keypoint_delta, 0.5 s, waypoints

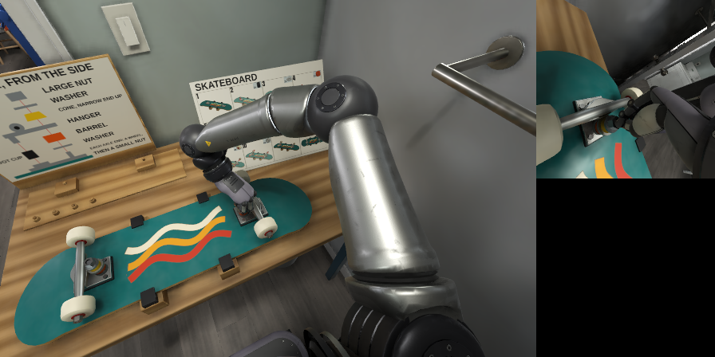R -59 517 320, 0 100 1, 82 1 -58, 0, tips 6 41 99, 14 25 94, 6 37 59, -8 33 52. Base. Head -25 52. Camera 637, 0 79 62, 100 0 0

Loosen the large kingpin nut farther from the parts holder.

R495507503476500515526500479t508465505i497539511m500500503r500500503 B500500501
